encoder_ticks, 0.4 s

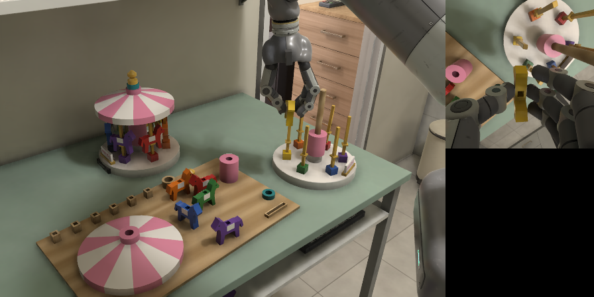R joints -3 49 -66 98 18 78 67, 442 -383 212, -12 -3 -99, -95 -30 13, 12, tips 0 -18 176, 30 25 178, 0 17 179, -30 24 178. Torso joints 831. Base. Camera 273 569 635, 29 -82 -50, -94 -34 1
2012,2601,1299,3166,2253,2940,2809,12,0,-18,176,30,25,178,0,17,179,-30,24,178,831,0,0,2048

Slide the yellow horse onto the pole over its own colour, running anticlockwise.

2048,2614,1305,3142,2256,2951,2807,0,0,-13,174,30,25,179,0,10,177,-30,24,178,831,0,0,2048
